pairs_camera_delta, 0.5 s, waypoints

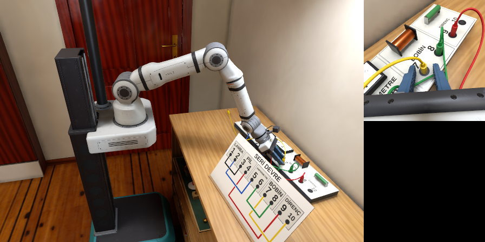R 470 183 1176, 65 76 1, -51 44 -74, 32. Base. Camera 817, 2 -85 -53

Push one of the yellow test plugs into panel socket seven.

position x=-26 y=-88 z=-13 rotation rx=+9.1 ry=+1.8 rz=+7.1 | base forward=+0 left=+0 turn_left=+0.0
